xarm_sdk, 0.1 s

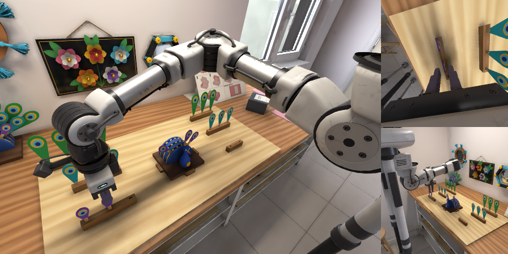R 551 357 105, 1 -1 -100, 100 -1 1, 20. Base. Camera 235 367 527, 61 -52 -59, -60 -80 8
arm.set_servo_cartesian([551.1, 357.4, 105.2, 179.6, 0.6, 89.4])
arm.set_gripper_position(156)
base.move(0.0, 0.0, 0.0)

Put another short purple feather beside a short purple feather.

arm.set_servo_cartesian([550.8, 358.9, 87.6, 179.5, -0.2, 89.4])
base.move(-0.2, -0.1, 0.0)
